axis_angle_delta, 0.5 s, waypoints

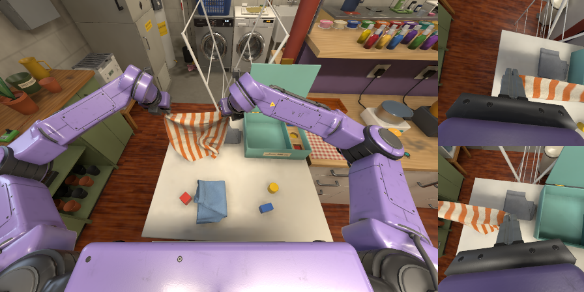R 552 -36 267, 57 16 -80, 28 -96 0, 2. L 586 214 248, 50 -3 -86, -5 -100 0, 2. Base. Head 0 55. Camera 122 0 654, 57 0 -82, 0 -100 0

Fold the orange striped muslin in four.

right position: -0.8 -0.2 5.1; rotation: 0.27 -0.87 -0.41 5.8; gripper: 0.1
left position: -2.2 0.4 6.7; rotation: -0.08 -1.00 0.01 8.3; gripper: 0.1
base: 0.0 0.0 0.0
head: 0.1 0.0
